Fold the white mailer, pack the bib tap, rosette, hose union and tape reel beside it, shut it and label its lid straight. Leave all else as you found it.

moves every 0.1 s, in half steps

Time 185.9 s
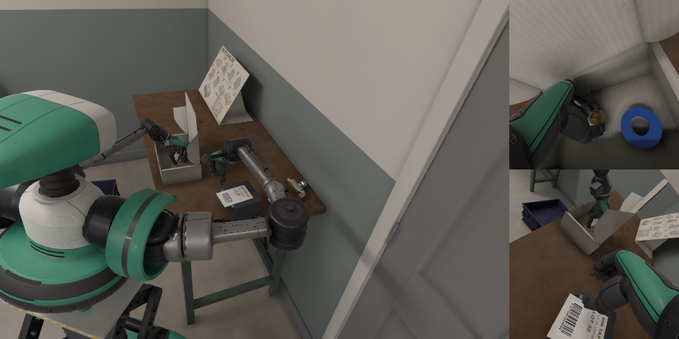C539 R485690471500600499449500586037t515521624i521573625m504573625r488573622l472576609e530640374 L437718528500600500423500437026t515476624i521435625m504436625r487441621l473439609e357684457

R601496529500506500500t500503500l500495500 L498488501t500505500i500494500m500492500r500493500l500493500
R600500527500506500500t500501500i500499500m500499500e500498500 L500474500t500508500i500490500m500488500r500485500l499487500
R597510527500506500500t501506499i500497500m500498500e499498507 L502446499t500504500i500493500m500492500l500487500
R597520527501506497500t500501500i500499500m500499500 L500420500m500497500r500491500l500491500
R594536526501506497500t500505499i500497499m500498499 L500400500t500499500
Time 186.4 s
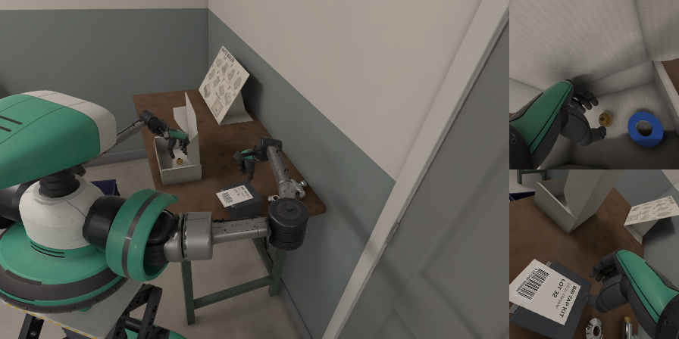C539 R510692478500600499453500588030t515525624i521569625m504570625r488570622l472572609e529641375 L437707528500600500423500436042t515482624i521425625m504425625r487426622l472424609e357681459

R592546527t500499500i500501500m501500500 L501396502
R589558524500506500500 L502430499
R584564524m500501501
R579570522502506499500
R571570520 L498500501
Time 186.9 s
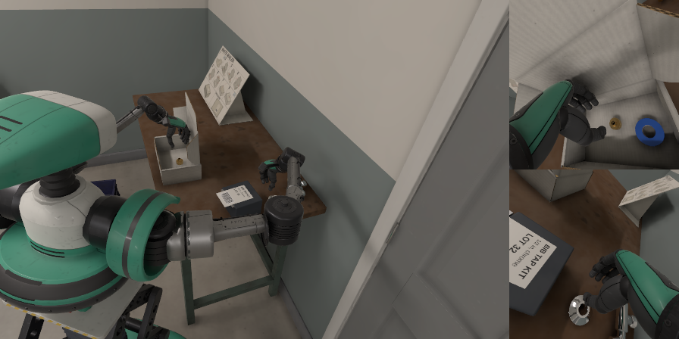C539 R532708484499600500458500591031t515524624i521570625m504570626r488570622l472572609e528647382 L437695528500600500423500437041t515482624i521425625m504425625r487425622l472423609e358676462

R547546512
R518516504502502499500
R502498499
hold
hold
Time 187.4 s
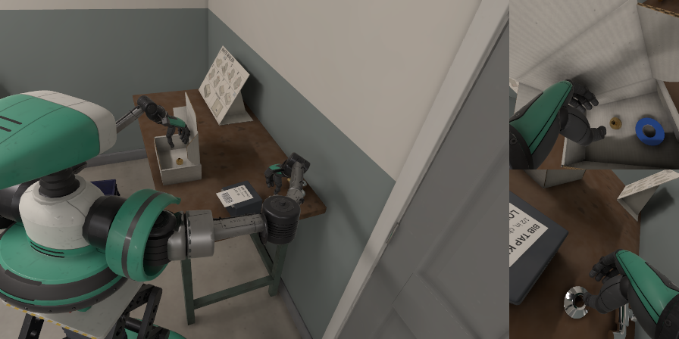C539 R536712485500600501459499591031t515524624i521570625m504570626r488570622l472572609e527649385 L437695528500600500423500437041t515482624i521425625m504425625r487425622l472423609e358676462

hold
R498500501
hold
hold
R498498501
hold
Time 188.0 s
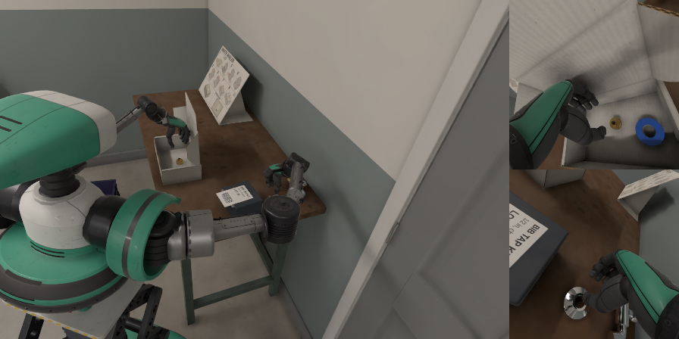C539 R536712485500600500459500591031t515524624i521570625m504570626r488570622l472572609e527649385 L437695528500600500423500437041t515482624i521425625m504425625r487425622l472423609e358676462

hold
R500500500
R500502500
R501506497
R501510497e499496503
R503512496
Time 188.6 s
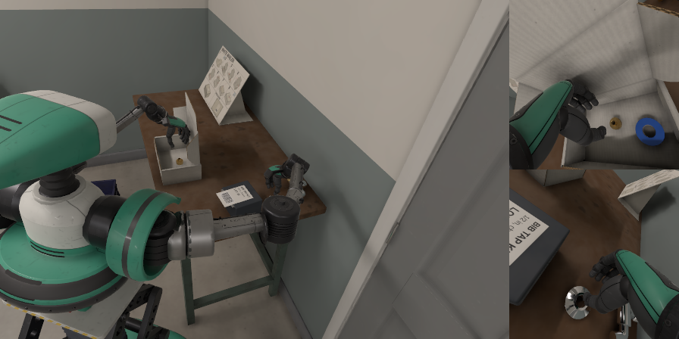C539 R536713485500600500459500591031t515524624i521570625m504570626r488570622l472572609e527649386 L437695528500600500423500437041t515482624i521425625m504425625r487425622l472423609e358676462

R501510497
R501514497
R501512497
R503512496
R501510497
